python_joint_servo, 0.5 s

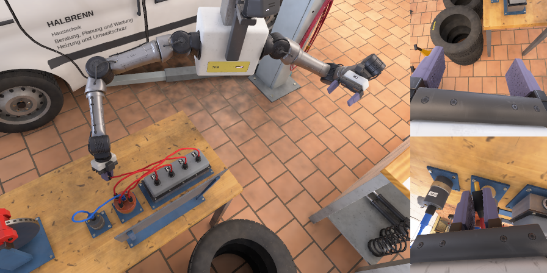R joints 57 76 -76 82 82 -46 -39, 522 -589 120, 41 1 -91, -66 69 -29, 16. L joints 18 65 29 117 114 -91 140, 387 412 476, 45 -71 -55, -89 -36 -27, 94. Torso joints 358. Camera 1040 -337 1263, -52 16 -84, 12 99 11
right.servo_j([0.996, 1.331, -1.335, 1.435, 1.433, -0.811, -0.686])
right.gripper.move(0.016)
left.servo_j([0.308, 1.133, 0.498, 2.037, 1.997, -1.587, 2.444])
left.gripper.move(0.094)
torso.move(0.358)

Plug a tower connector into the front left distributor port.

right.servo_j([1.010, 1.309, -1.275, 1.376, 1.889, -0.735, -0.888])
right.gripper.move(0.000)
